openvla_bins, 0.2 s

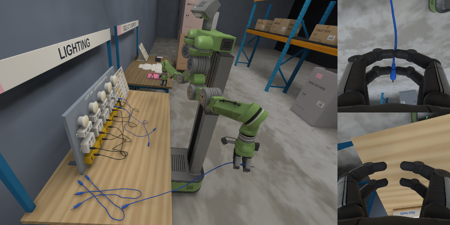R -60 -287 1775, -10 84 54, -17 52 -84, 22, tips 18 -19 131, 18 19 131, -18 19 131, -18 -20 131. L 303 229 679, 4 87 50, 31 -48 82, 0, tips 19 7 130, 18 -5 130, -18 -11 129, -18 11 129. Base. Camera 1636, 10 -84 -54

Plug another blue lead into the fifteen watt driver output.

128 128 128 128 128 128 45 128 128 128 128 128 128 128 128 128 128 128 128 148 132 125 122 136 105 1 128 128 128 128 128 128 128 128 128 128 128 128 128 128 128
